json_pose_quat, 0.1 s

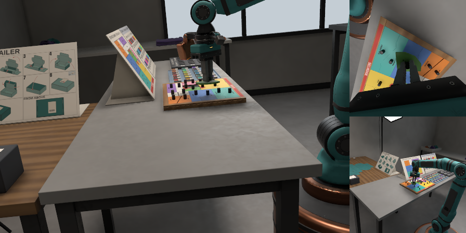R 522 33 89, 0 2 -100, 58 81 1, 11. Camera 378 1248 331, 21 -93 -30, -98 -19 -9
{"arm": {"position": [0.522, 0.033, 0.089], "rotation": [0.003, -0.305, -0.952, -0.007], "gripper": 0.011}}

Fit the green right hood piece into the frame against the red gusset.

{"arm": {"position": [0.558, -0.040, 0.088], "rotation": [0.002, -0.395, -0.919, 0.002], "gripper": 0.000}}
